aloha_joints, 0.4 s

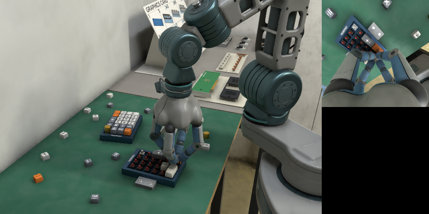R joints 59 -83 -9 135 0 54 -135, 371 -41 54, 0 0 -100, -94 35 0, 11, tips 0 -14 156, 15 0 156, 0 16 156, -15 0 157. Torso joints 528. Base. Camera 405 638 530, 0 -89 -46, -100 -1 1
[1.027, -1.443, -0.160, 2.355, -0.005, 0.946, -2.364, 0.07, 0.000, -0.014, 0.156, 0.015, 0.000, 0.156, 0.000, 0.016, 0.156, -0.015, 0.000, 0.157, 0.528, 0.000, 0.000, 0.000]

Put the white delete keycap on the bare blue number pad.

[1.028, -1.441, -0.155, 2.360, -0.005, 0.936, -2.366, 0.11, 0.000, -0.019, 0.157, 0.019, 0.000, 0.157, 0.000, 0.020, 0.157, -0.019, 0.000, 0.157, 0.528, 0.000, 0.000, 0.000]
